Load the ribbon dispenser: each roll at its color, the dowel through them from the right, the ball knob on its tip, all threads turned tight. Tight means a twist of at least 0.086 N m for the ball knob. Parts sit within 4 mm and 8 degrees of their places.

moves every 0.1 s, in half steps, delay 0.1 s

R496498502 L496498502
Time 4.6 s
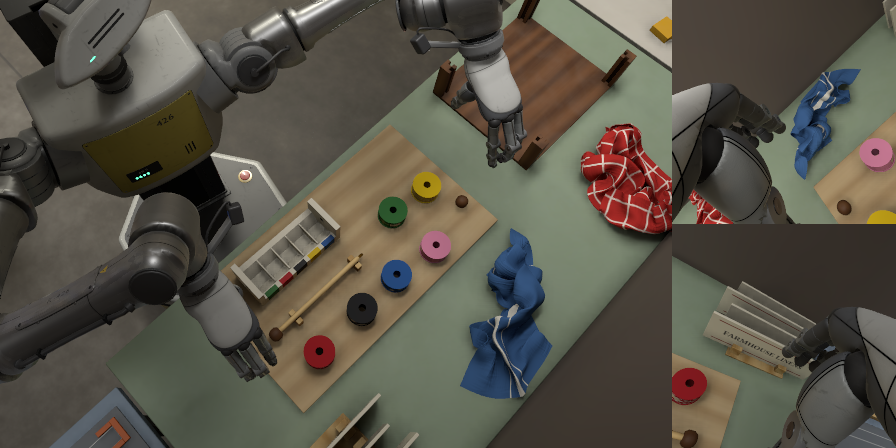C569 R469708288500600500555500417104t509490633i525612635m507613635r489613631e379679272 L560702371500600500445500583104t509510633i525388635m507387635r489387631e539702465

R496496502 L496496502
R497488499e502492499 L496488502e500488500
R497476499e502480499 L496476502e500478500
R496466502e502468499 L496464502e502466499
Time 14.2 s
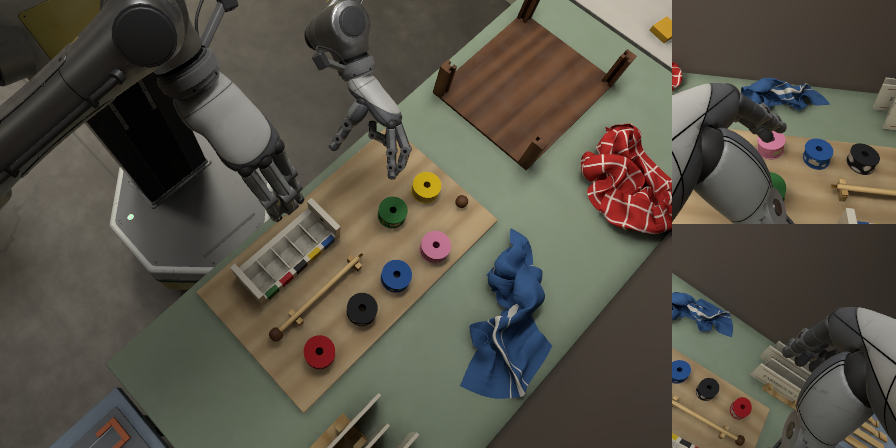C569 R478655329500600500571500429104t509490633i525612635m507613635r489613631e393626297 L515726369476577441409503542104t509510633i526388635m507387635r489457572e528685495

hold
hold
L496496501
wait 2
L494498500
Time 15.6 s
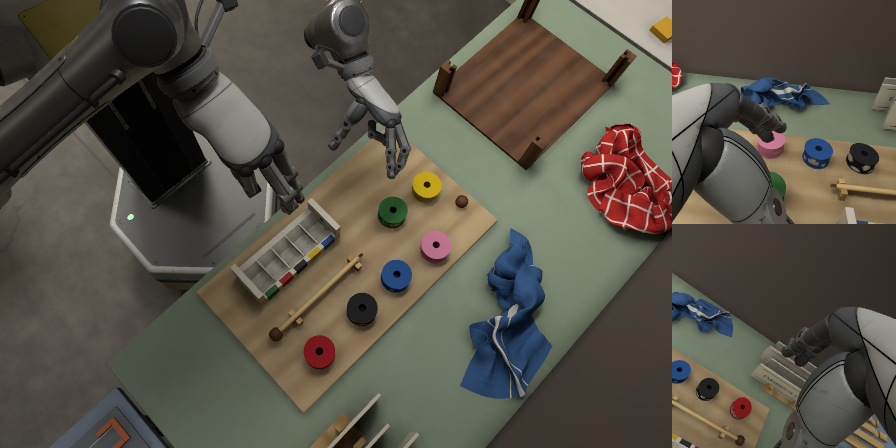C569 R478655329500600500571500429104t509490633i526612635m507613635r489543576e392626297 L514725370475577441409503542104t509510633i526388635m507387635r489457572e528685495

Rr500500497
R496500501
R497502503504502499500
R499508508512504495500
R500514516519506492500e494514490
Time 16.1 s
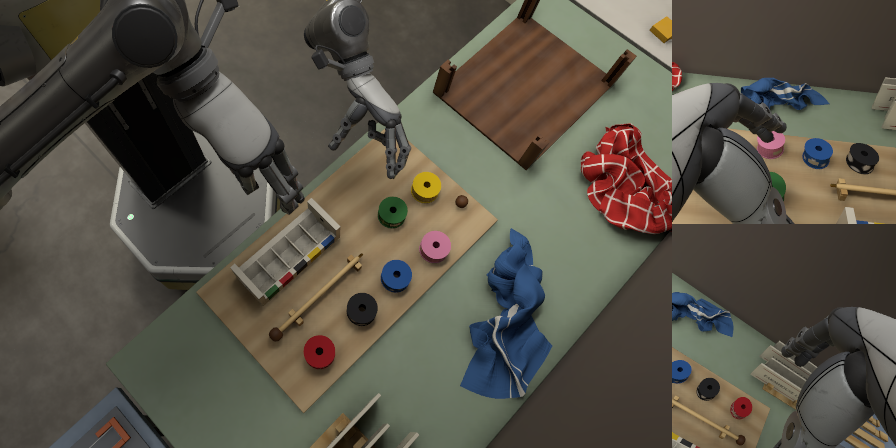C569 R478656330500600501570501429104t509490633i526612635m507613635r489543571e393626296 L514725370475577441409503542104t509510633i526388635m507387635r489457572e528685495

R500520521525508489500e487514488
R498524528534512487500e484520485
R497526534544516486500e483530480
R498526541552520487500e482532479
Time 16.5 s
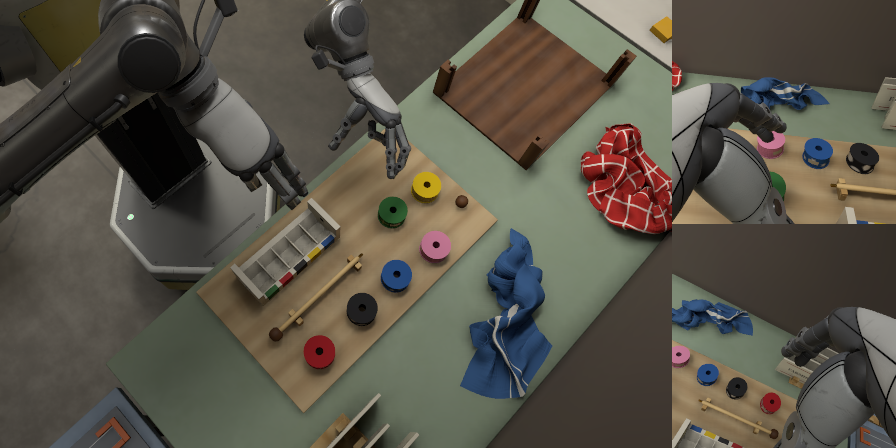C569 R479660335508598519566509425104t509490633i526612635m507613635r489543571e390629294 L514726370475577441409503542104t509510633i526388635m507387635r489457572e528685495

R497524545561526488500e478536477
R495518549570532490500e474540475
R492512552579536493500e469546474
R488506550588542498500e464548473
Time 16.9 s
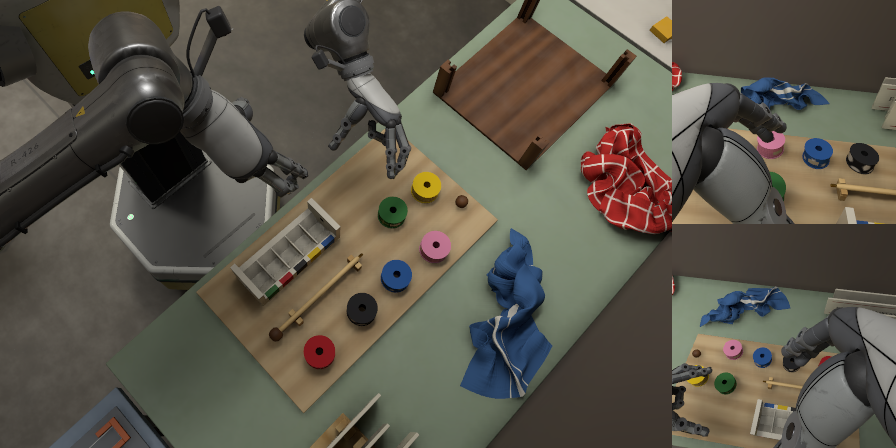C569 R480665346523580555554537424104t509490633i526612635m507613635r489543571e385636289 L514726370475577441409503542104t509510633i526388635m507387635r489457572e528685496

R487498546596548505500e461552473
R487488537603554512500e458550475
R488482526609558520500e454554477
R488478510617560529500e451556479
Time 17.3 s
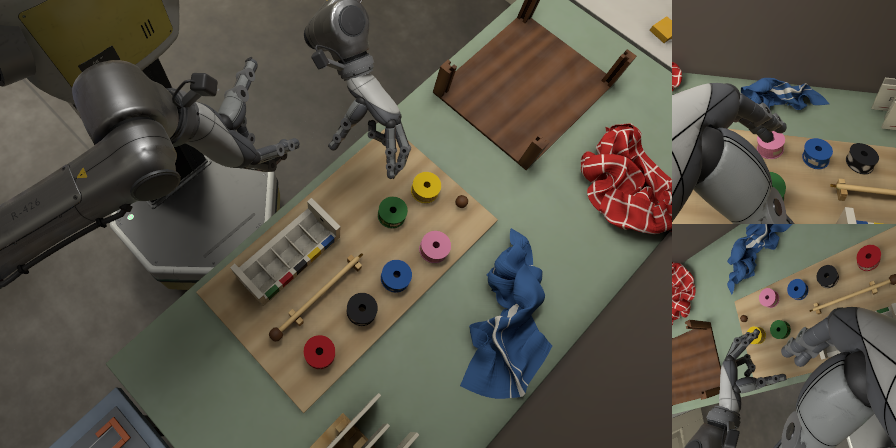C569 R480662357547533582529582451104t509490633i526612635m507613635r489543571e377645284 L514725370475577441409503542104t509510633i526388635m507387635r489457572e528685496

R489478493621562536500e446558480
R492480475626564545500e446560483
R492488460631564551500e441556487
R493500446632564556500e441556490
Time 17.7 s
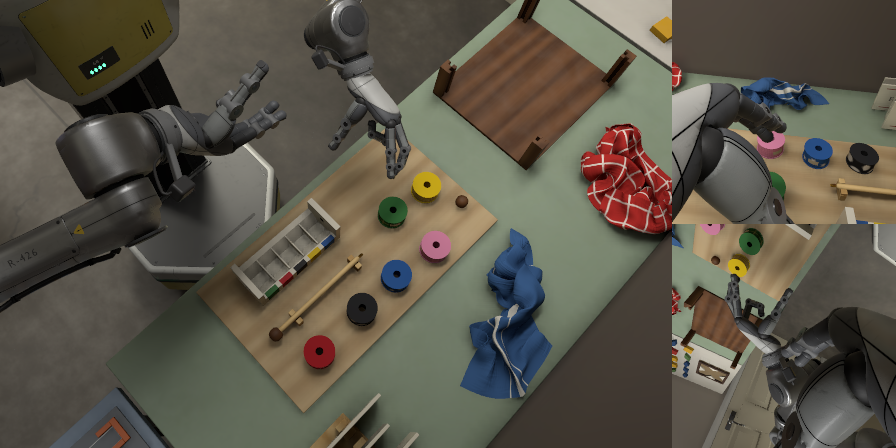C569 R480656355580485558497596528104t509490633i526612635m506613635r489543571e366655281 L514725370475577441409503542104t509510633i526388635m507387635r489457572e528685496

R492514433634562559500e438552492 L498498501
R492526426637560559500e438548495
R486542420636560557500e438550498
R482558418636560557500
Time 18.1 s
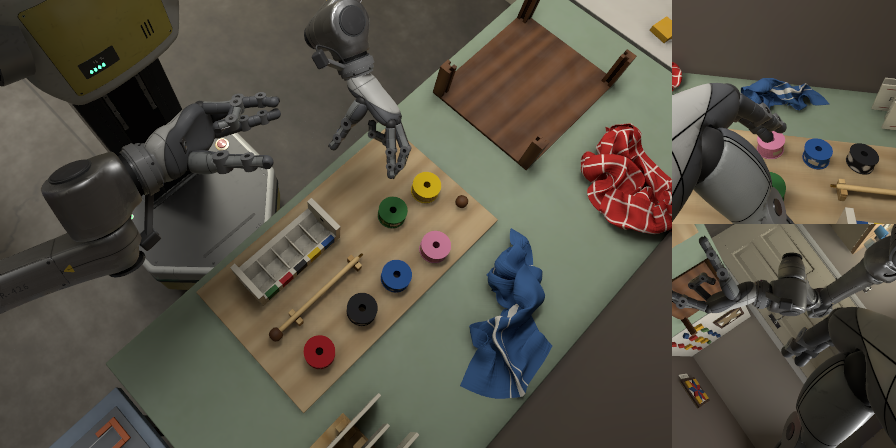C569 R480659339600497501500527596104t509490633i526612635m506613635r489543571e353663279 L514725370475577441409503542104t509510633i526388635m507387635r489457572e528685496

R477568417633558554500
R471578420630560550500e443534507
R465588425623562545500e447526509
R457592431617562542500
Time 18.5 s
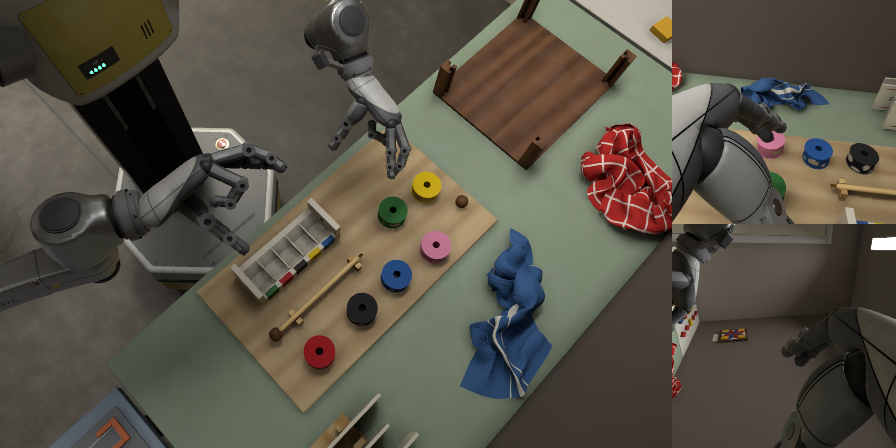C569 R475675321585549482546446570104t509490633i526612635m506613635r489543571e340671280 L514725370475577441409503542104t509510633i526388635m507387635r489457572e528685496

R452594438608562537500
R446596443598562534500e455514512
R443594452587562531500e462504511
R442588460576560527500e465506511
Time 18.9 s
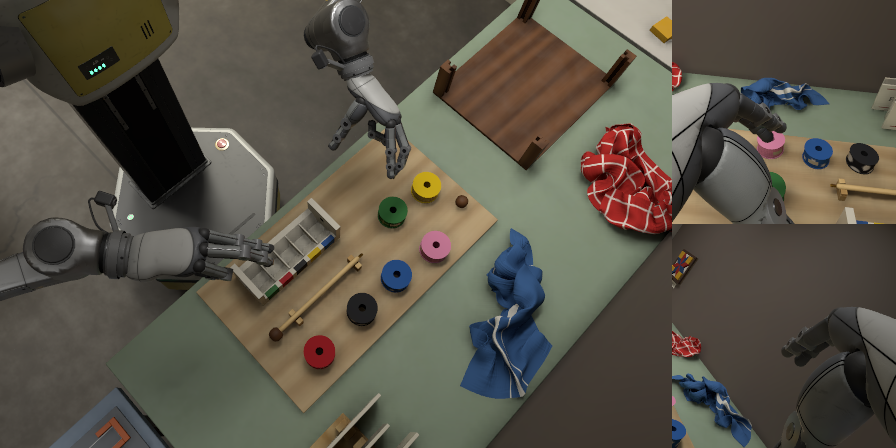C569 R464697308562578502578438489104t509490633i526612635m506613635r489543571e329675283 L514725369475577441409503542104t509510633i526388635m507387635r489457572e528685496

R441582469566556525500e469506510
R444574474556552523500e474504509
R446566480547546521500e482500507
R451554486536540517500e484500506
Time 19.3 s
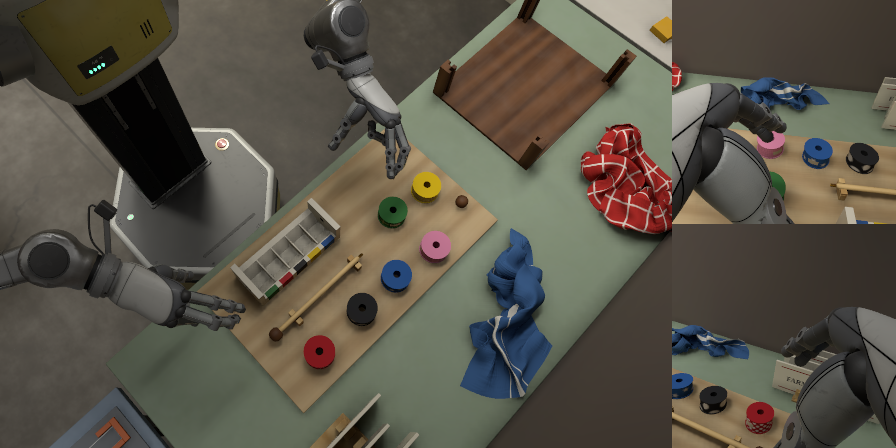C569 R452715302552583521570472434104t509490633i526612635m506613635r489543571e322676285 L514725369475577441409503542104t509510633i526388635m507387635r489457572e528685496

R460544490527532513500e488502505
R469530492519524510500e494498502
R479518497514514507500
R490508501505506503500
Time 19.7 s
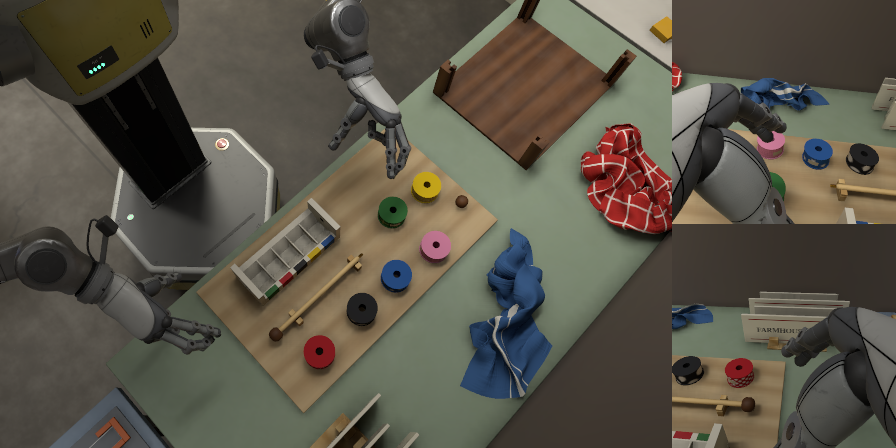C569 R444724299550582526553495415104t509490633i526612635m506613635r489543571e318676287 L514725369476577441409503542104t509510633i526388635m507387635r489457572e528685496

R496498501501502502500
R498498501
hold
hold
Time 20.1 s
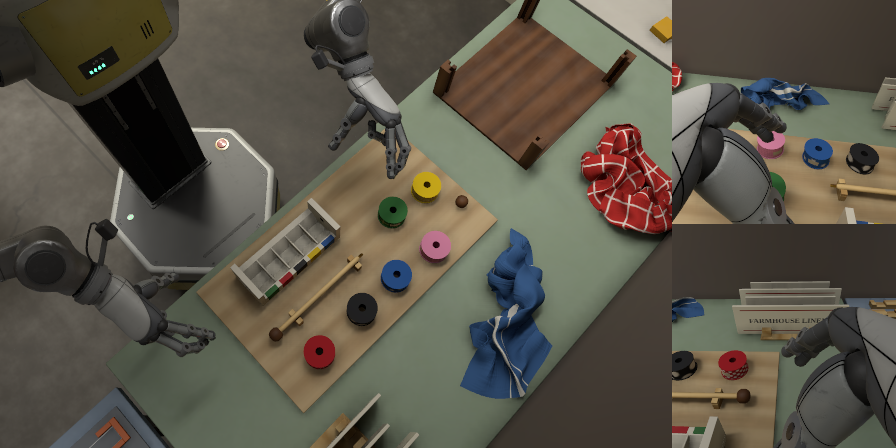C569 R442726299550582528550499413104t509490633i526612635m506613635r489543571e318675287 L514725369476577441409503542104t509510633i526388635m507387635r489457572e528685496

hold
hold
R498498504
hold
R497498503
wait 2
R515498514t501504501i500498501m500498500 L514512504498498501500t501496501i500502501m500502500
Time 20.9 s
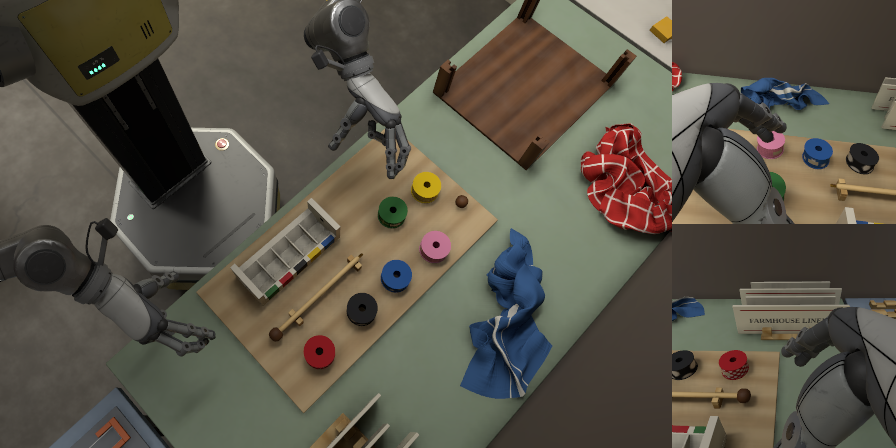C569 R442726299550582528550499414104t509490633i526612635m506613635r489543571e318675287 L514725369475577441409503542104t509510633i526388635m507387635r489457572e528685496

R535498525500502497500t501507501i500494501m500495500 L532526507495494504500t501493501i500506501m500505500
R562504542502504496500t502510500i500491500m500492500 L557546512493492504500t502490500i500509500m500508500
R581510554502504496500t502510500i500492499m500490500 L574562516491490505500t502490500i500508499m500510500
R590516562502504496500t501503500i500495498m500490500e622572482 L584570518490490506500t501497500i500505499m500505500
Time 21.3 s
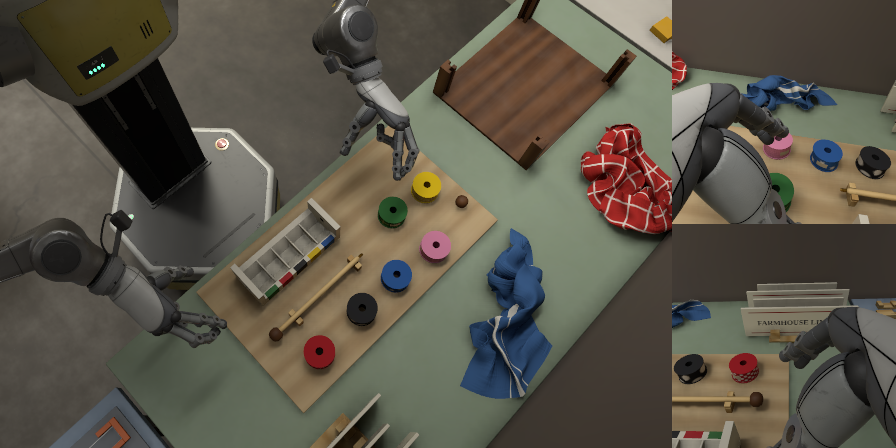C569 R449726304551581528549498413093t510497634i526605637m506608635r489543571e326682284 L521731370476575438408503539093t510503634i526395637m506392635r489457572e526688499

R590520562502502496500t500503500i500500499m500495500 L587570518490490506500t500497500i500500499m500505500
R587522562502502496500t500502500i500497500m500496500 L585570516490490503500t500498500i500503500m500505500e484546509
R586526563502502496500t500504500m500499500 L581568515490490503500t500497500i500501500m500501500r500500499
R587526562502502496500t500508501i500494501m500496500r500501498e619556522 L567556514491490505500t500492500i500505500m500503500r500500497
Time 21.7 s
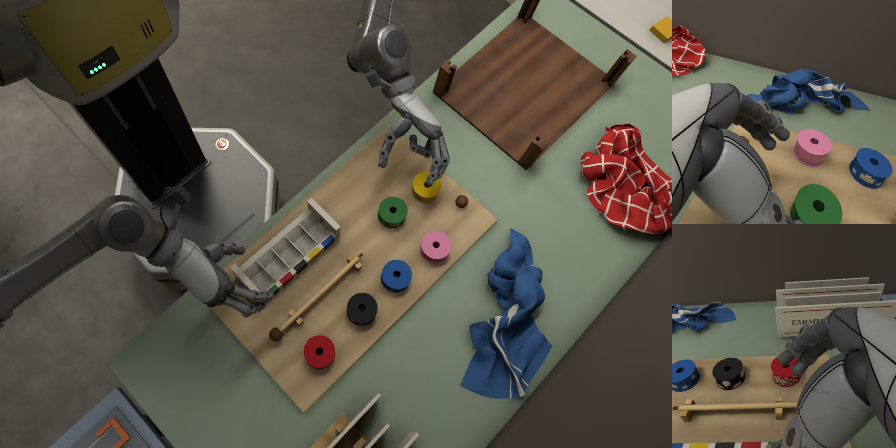C569 R469730317554579528547499412081t511503634i526601635m506599635r489543571e352697282 L539746373477569432405501533081t511497634i526399635m506400635r489457572e522696503

R589530561502504496500t500501500i500499500m500499500r501500500e614550529 L549542511493492504500t500501500i500501500m501500500r500499500
R586530561t500499500e609544535 L525520505496494501500t500495500i500503500m500504500r500499500
R585530559502502496500r500500501e603544543 L507506502497496500500t500503500i500499500m500501500r500500502
R585532559502502496500e597540549
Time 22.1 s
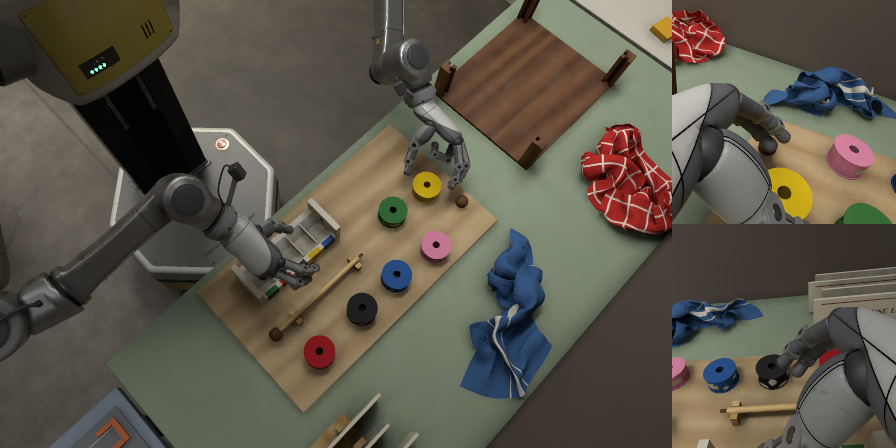C569 R488737330556578528545499411074t511506634i526597635m506597635r490543571e376708288 L551755375479565427404500528075t511494634i526403635m507402635r489456571e519704503

R585534559502504496500e592536553 L497496500i500499500m500499500
R584534557e588534559
R585536556502502496500e582532562
R584538557503504495500e577528566
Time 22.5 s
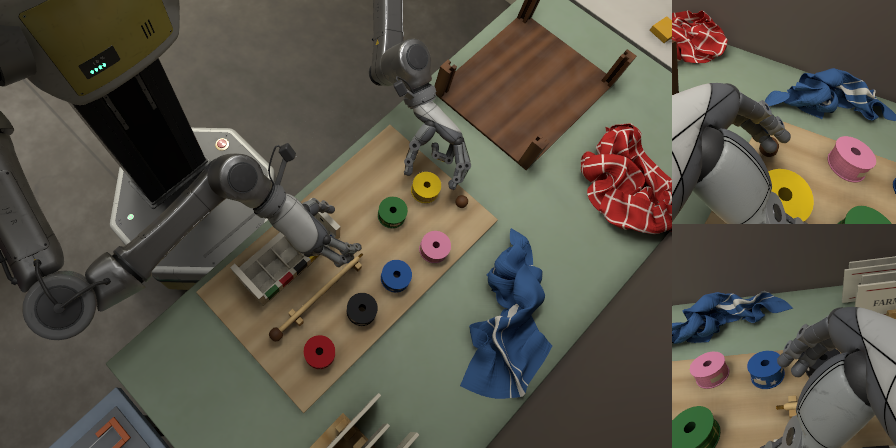C569 R507744342558577527544499410076t511505634i526597635m506597635r489544571e396716299 L551755375479565426404500527077t511495634i526402635m507403635r489457572e519705503

R581540554503504495500e571526568
R570536548503504495500e559522566
R555532537e545518556
R532520522502502496500e527512535
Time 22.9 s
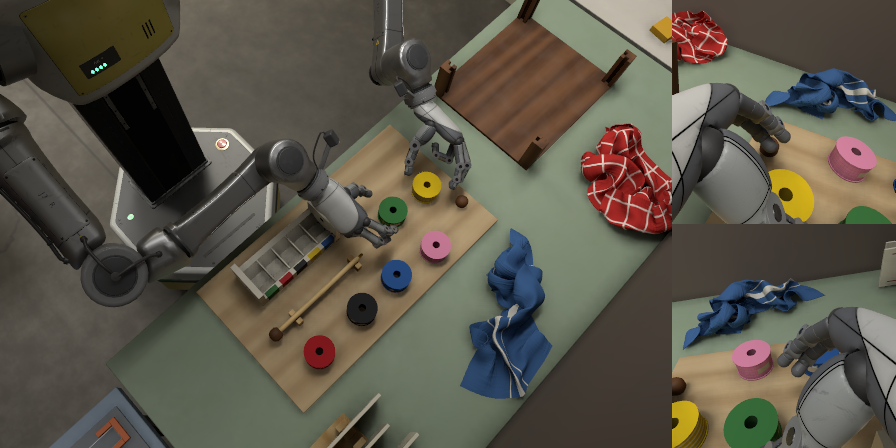C569 R525752354561574528542500409076t511505634i526597635m506597635r489544571e411721313 L551755375480565426404500527077t511495634i526402635m507403635r489457572e519705503

R512510508e511506516
Re502502506
hold
hold
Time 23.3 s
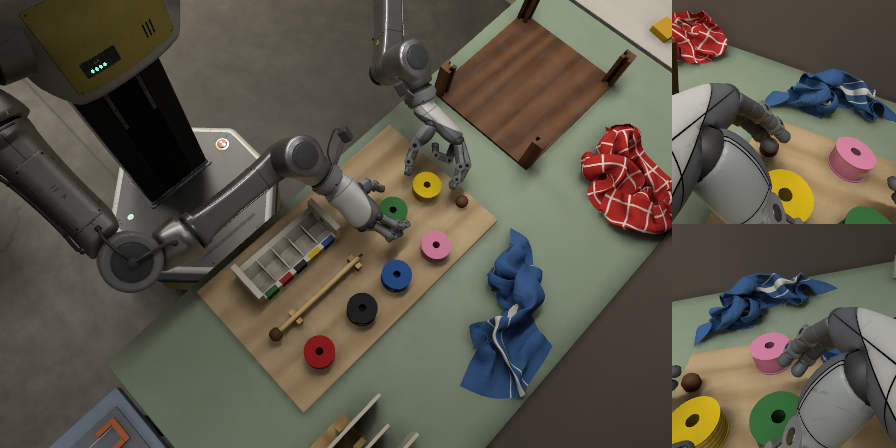C569 R530755358562573528541500409076t511505634i526597635m506597635r489544571e414722318 L551755375479565426404500527077t511495634i526402635m507403635r489457572e519705503

hold
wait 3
R496498498
hold
hold
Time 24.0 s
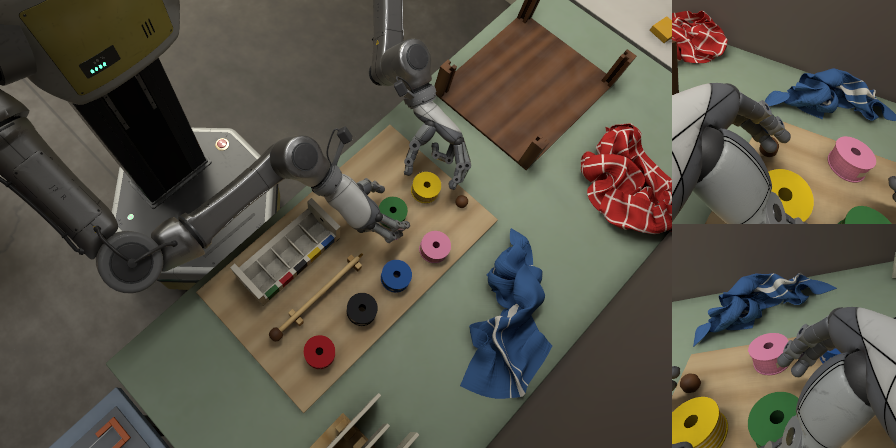C569 R530755357562573528541500409076t511505634i526597635m506597635r489544571e414723318 L551755375479565426404500527077t511495634i526402635m507403635r489457572e519705503

R497496500
hold
R497504500t500502500i500496500m500497500
R498518501t501503500i500494500m500495500
R498532501
R498544504t501503500i500495500m500495500
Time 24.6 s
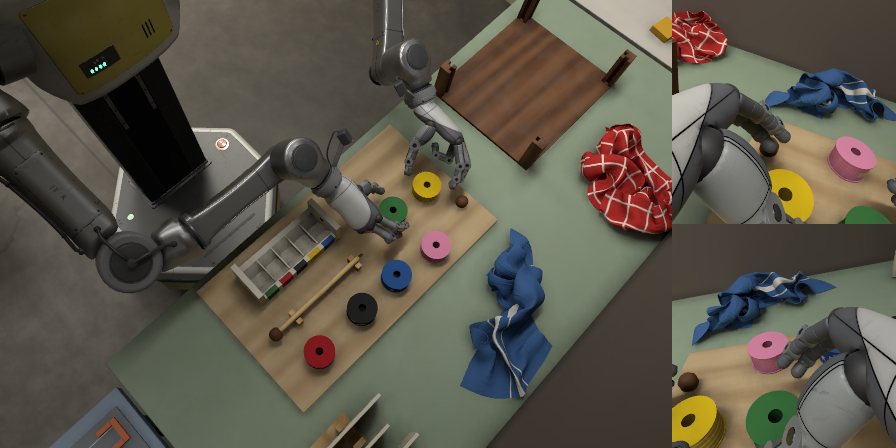C569 R530757357562573528541500409072t511506634i526594635m506595635r489544571e414723318 L551755375479565426404500527077t511495634i526402635m507403635r489457572e519705503

R497540503t501504500i500495500m500495500e499516511
R497524503i500495500m500495500
Rt501504500i500495500m501495500
Rt501504500i500495500m501495500
